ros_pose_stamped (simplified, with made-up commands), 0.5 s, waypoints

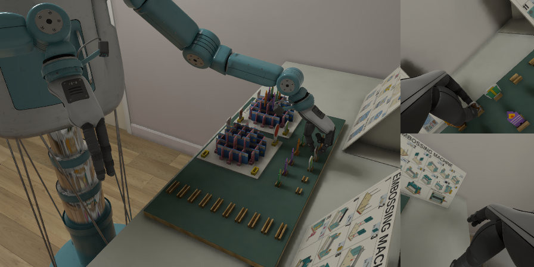R 473 19 329, 0 0 -100, 100 0 0, 96, tips 15 -12 123, 21 106 124, 4 106 125. L 419 647 61, 3 1 -100, -86 -51 -3, 1, tips 15 -35 124, 16 -59 126, 7 -44 74. Base. Camera 1008 -53 710, -73 38 -56, 48 88 -3
right_pose: {position: {x: 0.4728, y: 0.0189, z: 0.3294}, orientation: {x: -0.707, y: -0.707, z: 0.000, w: 0.000}}
right_gripper: {position: 0.0960}
right_thumb: {thumb_x: 0.0150, thumb_y: -0.0120, thumb_z: 0.1231}
right_index: {index_x: 0.0212, index_y: 0.1056, index_z: 0.1243}
right_middle: {middle_x: 0.0040, middle_y: 0.1063, middle_z: 0.1253}
left_pose: {position: {x: 0.4192, y: 0.6470, z: 0.0607}, orientation: {x: -0.869, y: 0.495, z: -0.009, w: 0.013}}
left_gripper: {position: 0.0007}
left_thumb: {thumb_x: 0.0150, thumb_y: -0.0354, thumb_z: 0.1240}
left_index: {index_x: 0.0157, index_y: -0.0586, index_z: 0.1258}
left_middle: {middle_x: 0.0067, middle_y: -0.0436, middle_z: 0.0744}
base: {forward: 0.0000, left: 0.0000, turn_left: 0.000}

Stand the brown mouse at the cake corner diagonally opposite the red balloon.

left_pose: {position: {x: 0.4190, y: 0.6461, z: 0.0547}, orientation: {x: -0.869, y: 0.495, z: -0.008, w: 0.013}}
left_gripper: {position: 0.0000}
left_thumb: {thumb_x: 0.0150, thumb_y: -0.0394, thumb_z: 0.1250}
left_index: {index_x: 0.0167, index_y: -0.0526, index_z: 0.1258}
left_middle: {middle_x: 0.0067, middle_y: -0.0437, middle_z: 0.0745}
